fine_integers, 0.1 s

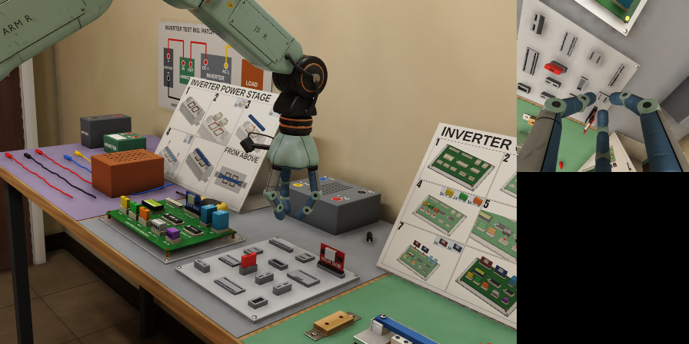R 583 -82 99, -2 0 -100, 100 -1 -2, 23, tips 0 -20 146, 17 10 146, -17 10 146. Base. Camera -107 -766 451, 64 72 -28, 75 -65 5
58337,-8244,9930,-22193,-22041,203,2333,0,-2007,14641,1672,1004,14624,-1682,971,14621,0,0,0

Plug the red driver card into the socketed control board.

59186,-13847,9730,-22249,-22086,181,2349,0,-2019,14641,1663,1018,14627,-1660,983,14636,-16,-3,0
